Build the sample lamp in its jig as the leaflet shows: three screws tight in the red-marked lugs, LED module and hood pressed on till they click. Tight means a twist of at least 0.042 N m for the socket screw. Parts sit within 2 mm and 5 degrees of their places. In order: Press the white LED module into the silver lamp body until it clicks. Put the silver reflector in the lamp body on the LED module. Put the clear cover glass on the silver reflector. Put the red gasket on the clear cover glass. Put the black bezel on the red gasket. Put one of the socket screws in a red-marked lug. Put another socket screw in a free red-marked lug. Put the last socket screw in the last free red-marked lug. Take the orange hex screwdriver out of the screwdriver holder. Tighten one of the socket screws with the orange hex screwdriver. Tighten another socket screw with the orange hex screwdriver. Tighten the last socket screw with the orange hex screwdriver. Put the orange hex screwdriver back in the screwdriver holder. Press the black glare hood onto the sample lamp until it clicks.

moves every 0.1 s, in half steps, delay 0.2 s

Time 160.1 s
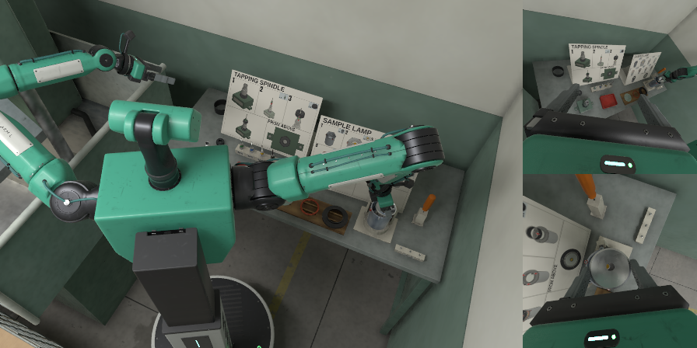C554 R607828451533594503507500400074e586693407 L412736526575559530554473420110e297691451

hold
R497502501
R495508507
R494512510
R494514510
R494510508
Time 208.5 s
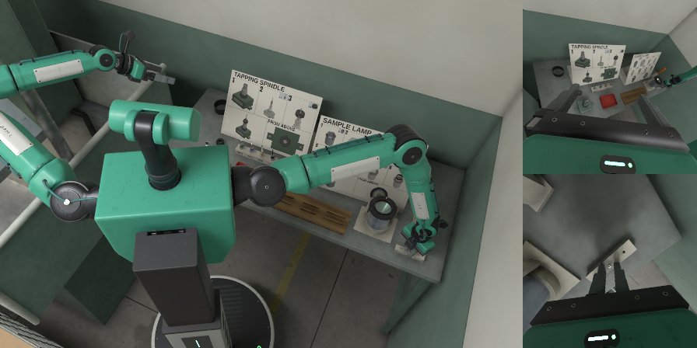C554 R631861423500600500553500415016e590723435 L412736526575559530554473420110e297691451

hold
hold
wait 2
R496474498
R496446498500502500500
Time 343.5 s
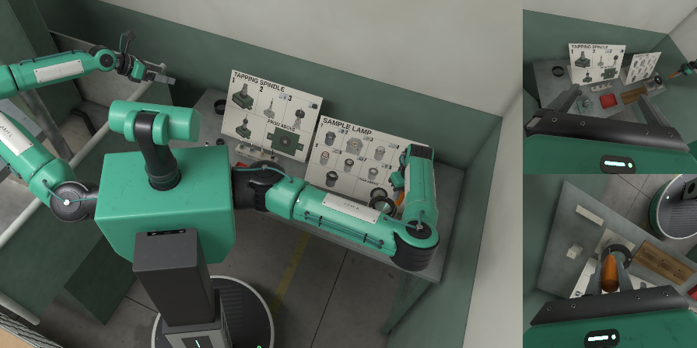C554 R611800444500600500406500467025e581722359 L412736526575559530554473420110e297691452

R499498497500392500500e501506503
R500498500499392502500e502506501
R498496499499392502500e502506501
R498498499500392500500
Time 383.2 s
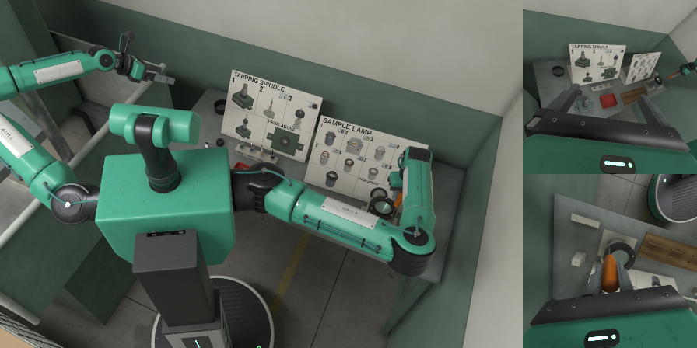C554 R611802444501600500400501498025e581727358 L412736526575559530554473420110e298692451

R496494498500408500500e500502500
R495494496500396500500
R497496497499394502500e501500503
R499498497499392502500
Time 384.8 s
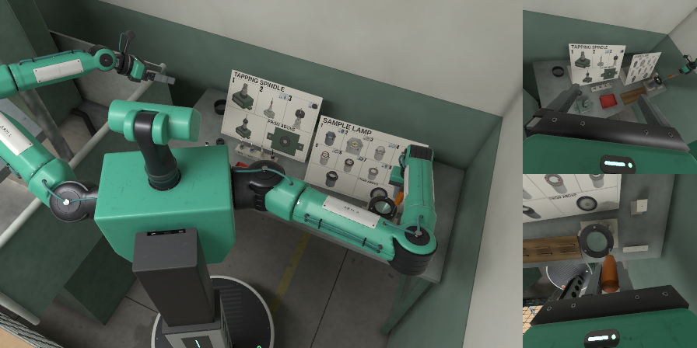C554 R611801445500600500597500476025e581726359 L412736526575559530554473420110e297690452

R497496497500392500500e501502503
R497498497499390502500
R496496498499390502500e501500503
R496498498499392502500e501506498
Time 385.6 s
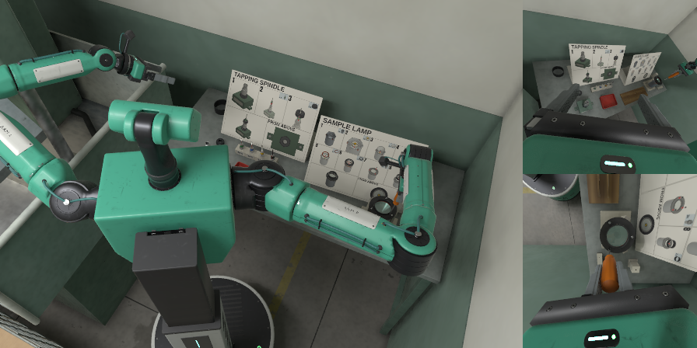C554 R611801445500600500516500599025e581727359 L412736526575559530554473420110e297690452

R497496497500400500500e500504500
R497498497500438500500
hold
hold
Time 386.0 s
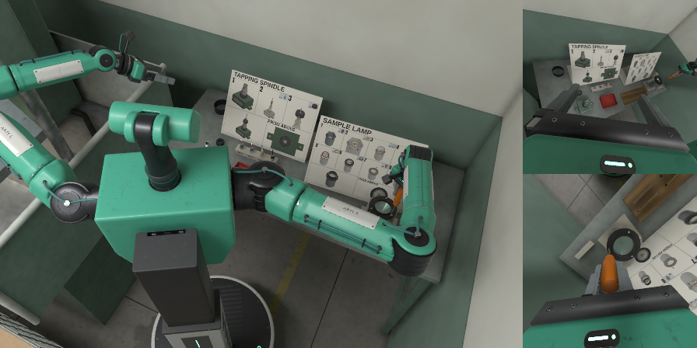C554 R611801445500600500440500580025e581727358 L412736526575559530554473420110e297691451

R499496497500500500500
hold
hold
R498504499501508498500
R498508499501524498500
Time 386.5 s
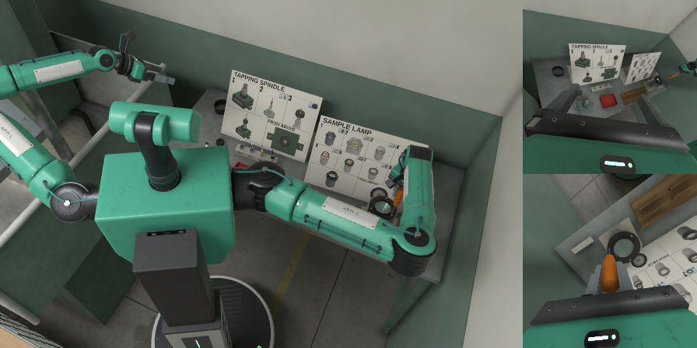C554 R611801445500600500433500574025e581727358 L412736526575559530554473420110e297691451

R499504497500558500500e503504503
R499500497500590500500
R499500497501604498500e502502505
R501500498501606498500
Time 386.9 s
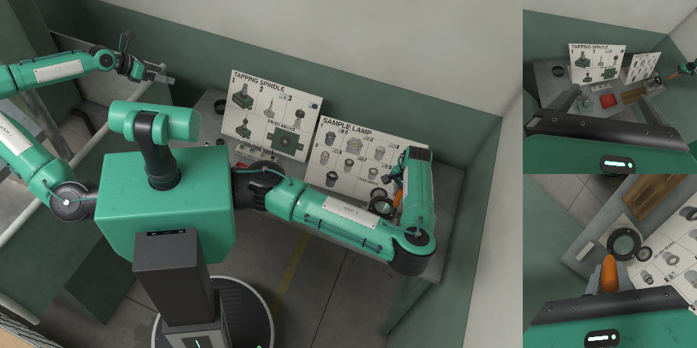C554 R611802445500600500459500591025e581728359 L412736526575559530554473420110e297691452

R500500500503608499500e501504503
R501500503503608499500
R499500502501608498500e502502501
R497500501501610498500
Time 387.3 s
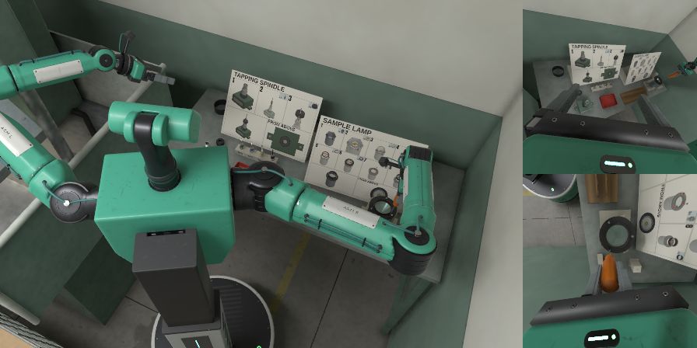C554 R611802445500600500538500592025e581727359 L412736526575559530554473420110e297691451

R496500498503608499500e499502497
R496500494503608499500
R497500492501610498500e497504497
R499500493501610498500
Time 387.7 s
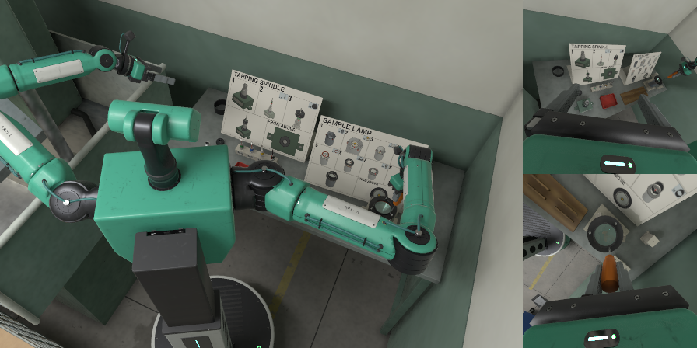C554 R611802445500600500594500535025e581727359 L412737526575559530554473420110e297691452

R501500492501610498500e500502500
R503500493501610498500
R504500495500610500500e503498503
R503500497500608500500
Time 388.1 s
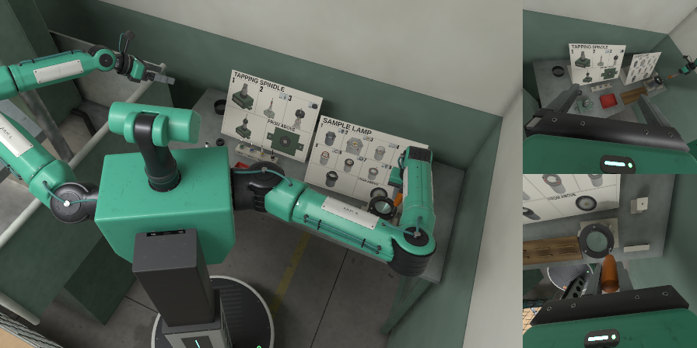C554 R611802444500600501589500454025e581728358 L412736526575559530554473420110e298691451

R501500498499608497500e502500505
R499500497499608497500
R498500499499608497500e502500505
R496500498501608498500
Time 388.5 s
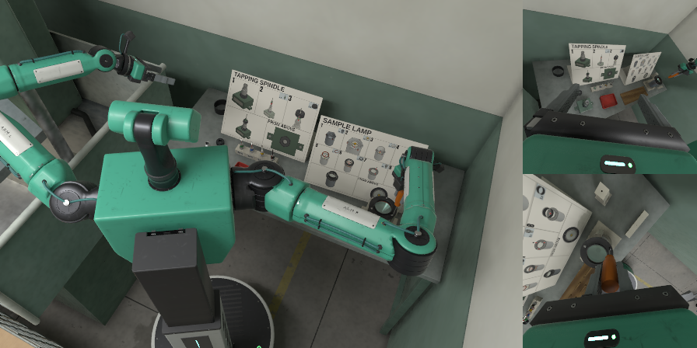C554 R611802445500600501527501404025e581727359 L412737526575559530554473420110e297691452

R494500498501608498500e501500503
R495500496500610500500
R495500496500610500500e501502498
R495500496500608500500
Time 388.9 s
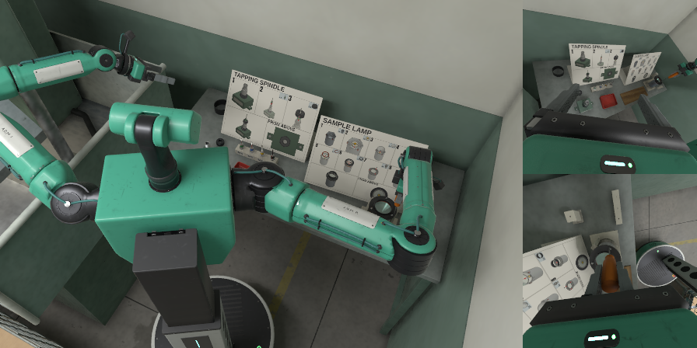C554 R611802445501600500448501415025e581727359 L412736526575559530554473420110e298692451

R497500497500608500500e501498503
R497500497502602501500
R497500497500564500500e502506501
hold
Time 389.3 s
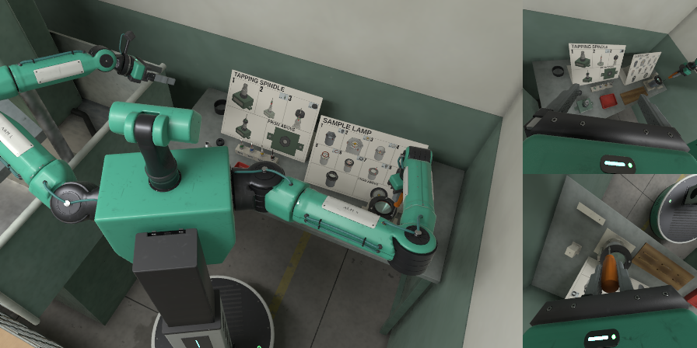C554 R611802444501600500402501480025e581726359 L412737526575559530554473420110e298691451

hold
hold
R499492497
R499484497
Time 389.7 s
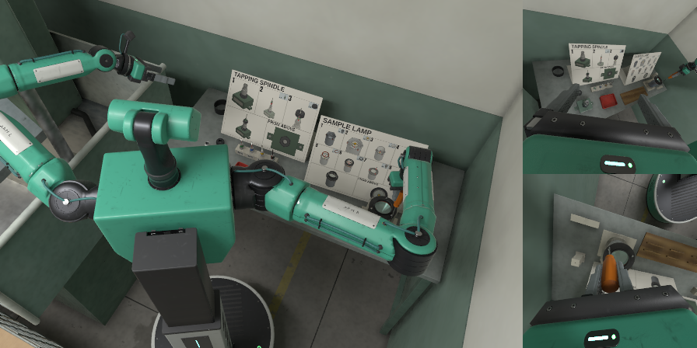C554 R611802444500600500400500498025e581727359 L412737526575559530554473420110e297690452

R499478497
R496478498502496501500
R496484500500478500500
R497492503500454500500e503502503
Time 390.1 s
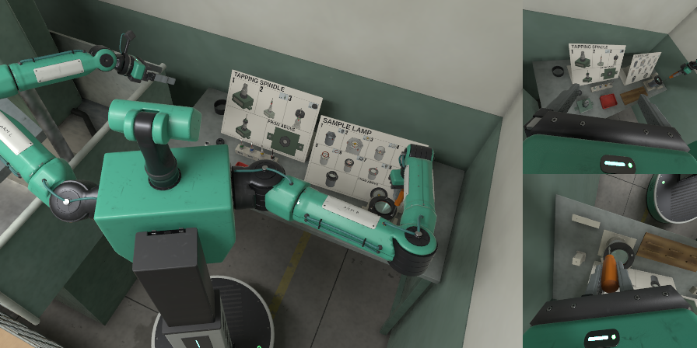C554 R611800444500600500400500498025e581726358 L413736526575559530554473420110e297690452

R498498506499430502500e505506509
R497498507497414501500
R497498507498408499500e505502509
R495496507499406502500e504504506
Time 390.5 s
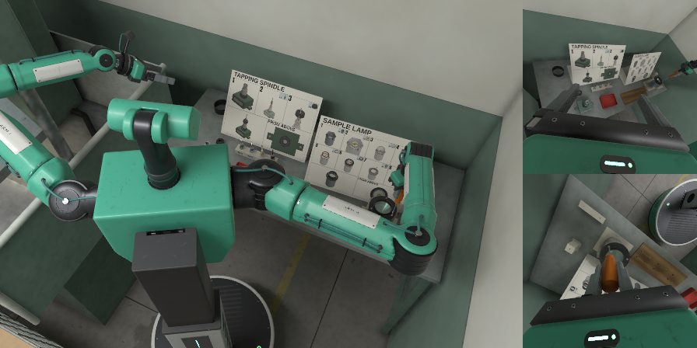C554 R611799445500600500409500458025e581727359 L412737526575559530554473420110e297690452

R495498507499406502500e505502509
R495496507497406501500e506500511
R495496507497406501500e506502511
R497498507499404502500e505502509
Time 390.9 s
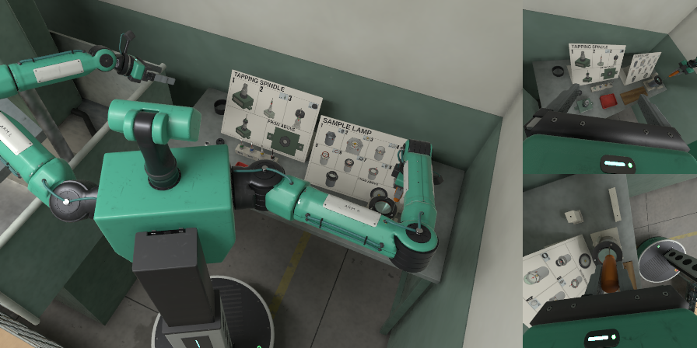C554 R610798448500600499459499409025e582727361 L412736526575559530554473420110e297690452

R496498509498406504500e506500511
R495498507498406504500e507498516
R495498507498404504500e505502509
R495496507498406504500e505502509
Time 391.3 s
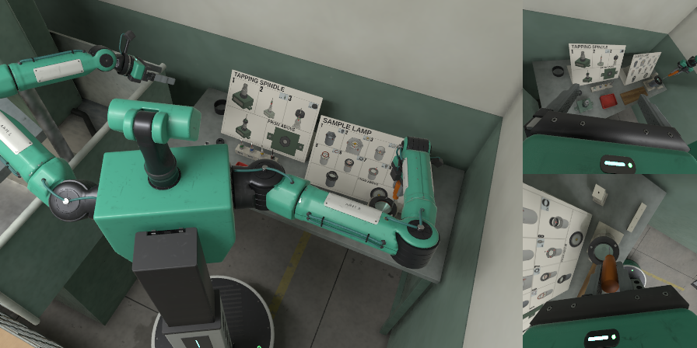C554 R609799450500600498529498404025e583727363 L412737526575559530554473420110e297690452

R497496507499410502500e507498516
R498498506499416502500e505502513
R496496505499432502500
R497496503499454502500
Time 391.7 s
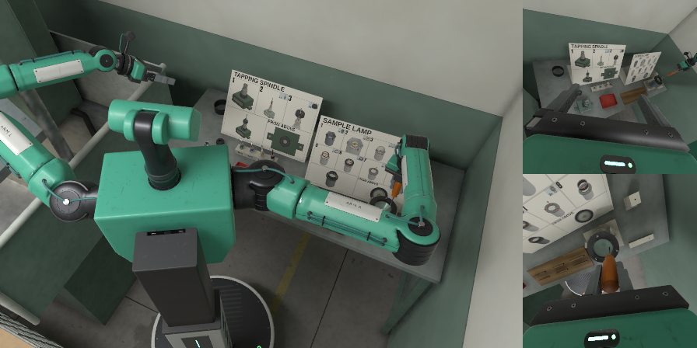C554 R609799452500600497584498446025e584727365 L412737526575559530554473420110e297690452

R497498501499476502500
hold
R499498497500498500500
hold
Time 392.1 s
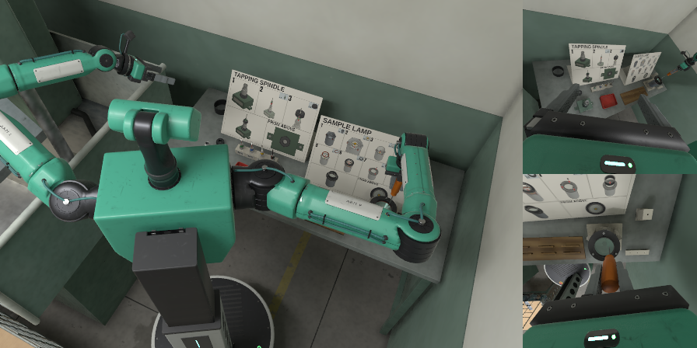C554 R609798453500600496596499473025e585726366 L412736526575559530554473420110e297690452

R497496497
hold
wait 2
R499498497502478501500e500506500
R499498497501452503500
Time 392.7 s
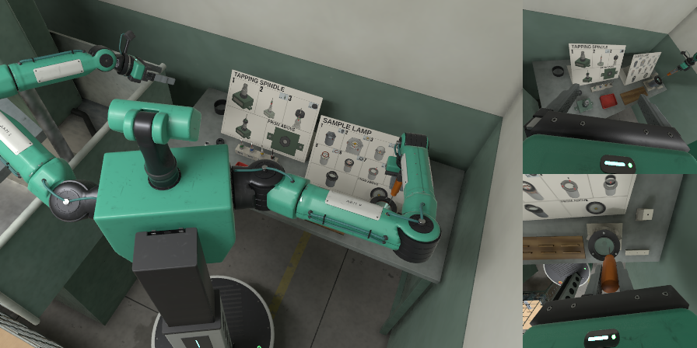C554 R609798453500600496596499473025e585726366 L412736526575559530554473420110e297690452

R497496497499432502500e501504503
R497496497499418502500
R496498494501412503500e498502495
R497498492503410503500
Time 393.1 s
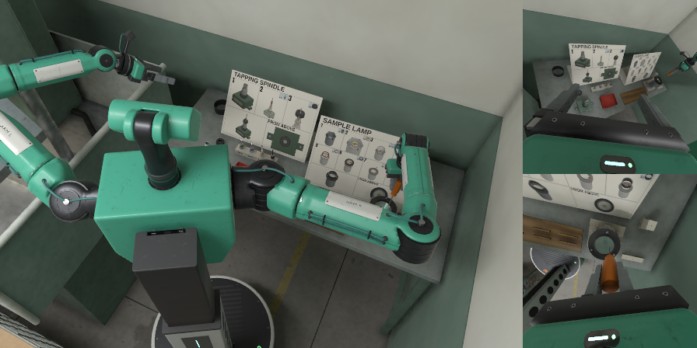C554 R609798453500600497600500505025e585727366 L412736526575559530554473420110e297690452

R495498491503408503500e496504490
R495496491501408503500e496504490
R497498492502408501500e497502497
R495498491500408500500
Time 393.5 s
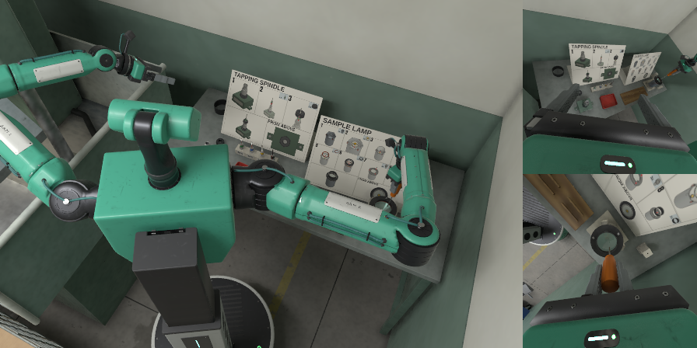C554 R608798452501600499574500567025e584727364 L412736526575559530554473420110e297690452

R495496491500408500500e496502490
R497496492502408501500e496506490
R497498492502408501500
R495498491501410498500e496500494
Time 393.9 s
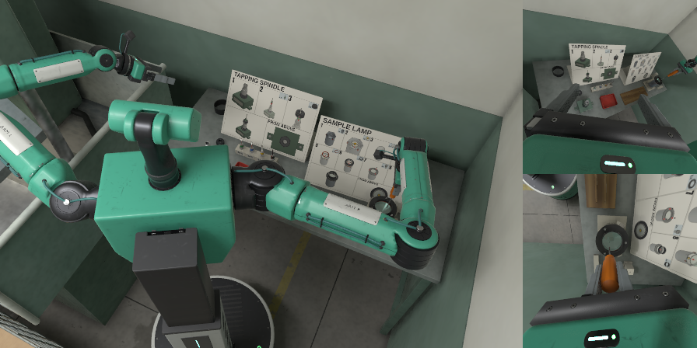C554 R608798450501600500514500599025e583727362 L412736526575559530554473420110e297690452

R494496493501412498500e496502494
R494498493501418498500e497504497
R496498494501436498500e497502492
R498498495501456498500
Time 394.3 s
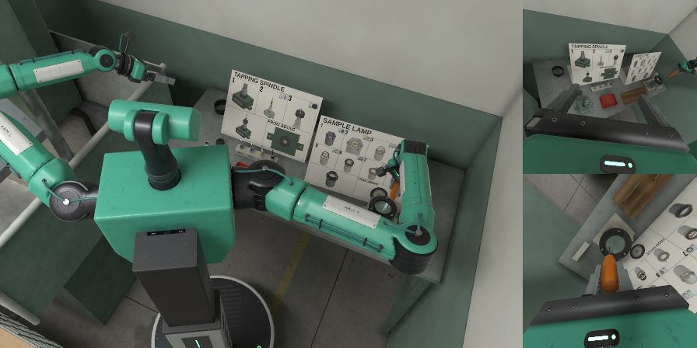C554 R607798449502600502448499585025e581727360 L412737526575559530554473420110e297691452

R500498496500476500500
hold
hold
hold
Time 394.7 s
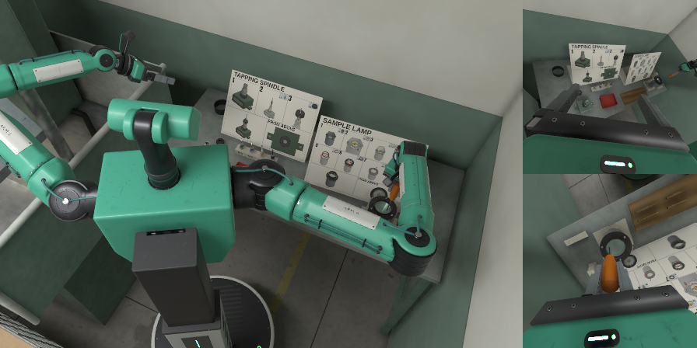C554 R607799448502600503421499562025e581727359 L412736526575559530554473420110e297690452

hold
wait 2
R506498490
R515498480
R518502477
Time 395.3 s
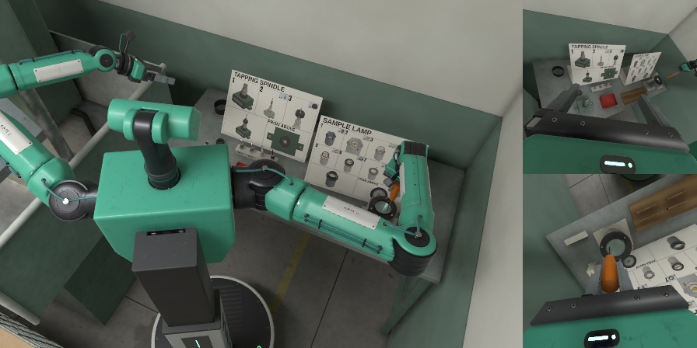C554 R607798448501600503421499561025e581727359 L412736526575559530554473420110e297690452

R517506481
R509506489
R502506494
R499506497501508498500e501508503
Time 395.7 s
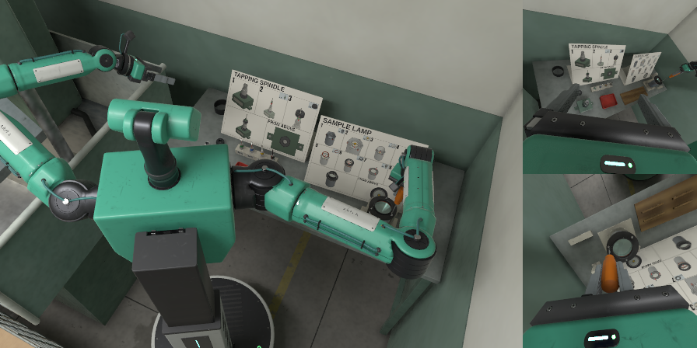C554 R611800445501600504421499562025e580727357 L412736526575559530554473420110e297690452

R496506498501522498500e502506505
R496502498500556500500
R499500497500588500500e504500506
R499500497500600500500
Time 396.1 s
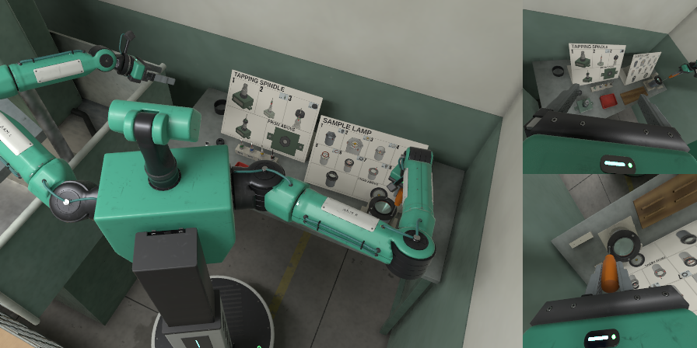C554 R611801445503600503430499571025e580728357 L412736526575559530554473420110e297691452

R498500499500604500500e506502511
R497500497500604500500
R497498497500604500500e503504503
R498498495500604500500
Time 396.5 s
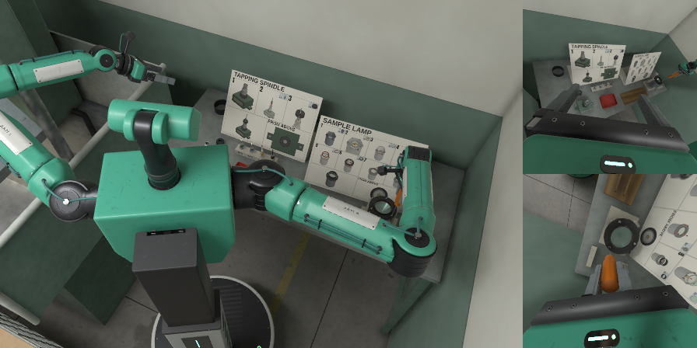C554 R612801445503600500499500600025e581727358 L412737526575559530554473420110e297690452

R500498496500604500500e503504503
R500498496501604498500
R501498498501606498500e504504506
R501498498501604498500
